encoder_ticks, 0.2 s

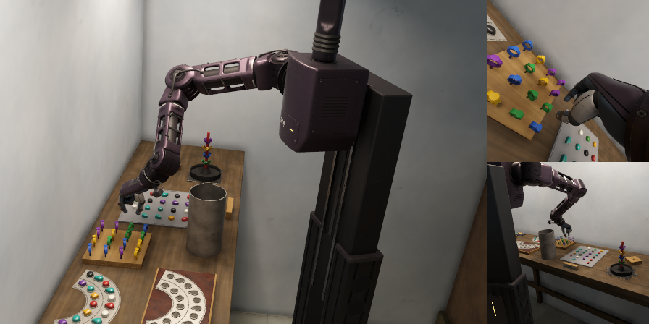R joints 75 34 -122 98 31 -73 109, 489 -183 945, -8 -19 -98, 93 -36 0, 12, tips 13 22 105, 13 57 105, 5 36 62, -8 34 56, -18 33 50. Torso joints 861. Base. Camera 683 1199 1740, -32 -86 -41, -95 31 10
2902,2435,662,3158,2400,1218,3289,12,13,22,105,13,57,105,5,36,62,-8,34,56,-18,33,50,861,0,0,2048

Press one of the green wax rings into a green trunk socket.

2872,2409,663,3110,2384,1235,3289,13,13,21,105,13,57,105,5,37,62,-8,34,56,-18,33,49,861,0,0,2048
